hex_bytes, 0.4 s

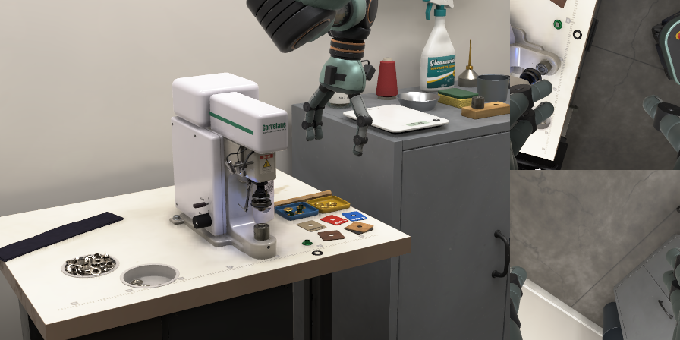R 877 373 1423, 0 100 0, -96 0 29, 126, tips 0 -75 146, 12 74 147, -12 74 147. L 133 398 1465, -13 99 -1, 68 8 -73, 85, tips 0 55 146, 12 -47 147, -12 -47 147. Camera 646, -1 30 96, 100 2 0

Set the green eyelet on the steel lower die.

7FD7FD80280080080000080080080080080080080080080093859E8BE972721D8393F8007737B98008CA7468008CA746
